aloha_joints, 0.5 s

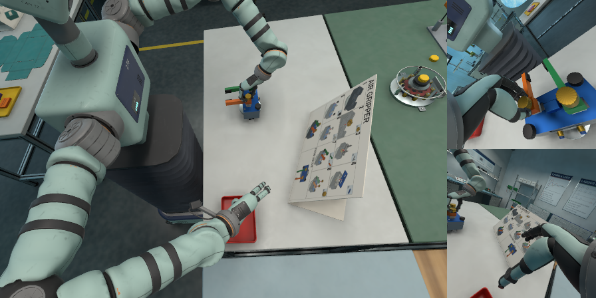R joints 109 106 -142 123 -138 -17 -107, 388 -307 1086, 14 50 -85, 88 32 34, 81, tips 13 -10 103, 18 89 104, 3 90 105. L joints 100 32 -126 73 -48 85 18, 423 126 983, 0 0 -100, 95 31 0, 17, tips 8 -24 104, 19 -54 105, 3 -54 105. Torso joints 358. Base. Camera 381 -484 1714, -8 46 -88, 99 -4 -12
[1.741, 0.565, -2.202, 1.282, -0.830, 1.485, 0.319, 0.21, 0.008, -0.024, 0.104, 0.019, -0.054, 0.105, 0.003, -0.054, 0.105, 1.910, 1.845, -2.480, 2.143, -2.410, -0.293, -1.860, 1.00, 0.013, -0.010, 0.103, 0.018, 0.089, 0.104, 0.003, 0.090, 0.105, 0.358, 0.000, 0.000, 0.000]

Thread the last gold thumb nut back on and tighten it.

[1.746, 0.568, -2.201, 1.285, -0.830, 1.487, 0.320, 0.40, 0.009, -0.015, 0.104, 0.018, -0.064, 0.105, 0.003, -0.063, 0.105, 1.908, 1.843, -2.479, 2.142, -2.406, -0.293, -1.862, 1.00, 0.013, -0.010, 0.103, 0.018, 0.089, 0.104, 0.003, 0.090, 0.105, 0.358, 0.000, 0.000, 0.000]
